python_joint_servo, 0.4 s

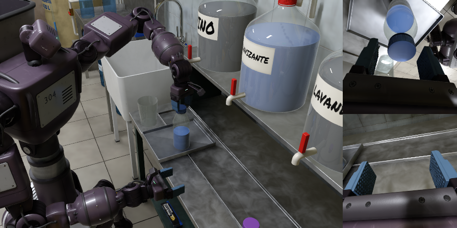R joints 18 7 -37 89 -104 5 -65, 560 92 841, 68 73 0, 73 -68 1, 94. L joints 53 96 -63 120 -92 67 -166, 465 424 974, 1 -1 -100, -43 -90 1, 68. Torso joints 240. Camera 900 -768 1750, -32 78 -55, 93 37 -1
right.servo_j([0.313, 0.118, -0.651, 1.547, -1.810, 0.090, -1.140])
right.gripper.move(0.094)
left.servo_j([0.918, 1.683, -1.106, 2.101, -1.606, 1.169, -2.901])
left.gripper.move(0.068)
torso.move(0.240)

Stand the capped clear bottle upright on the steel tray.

right.servo_j([0.315, 0.119, -0.652, 1.546, -1.809, 0.089, -1.140])
left.servo_j([0.942, 1.786, -1.053, 2.336, -1.743, 1.172, -2.685])
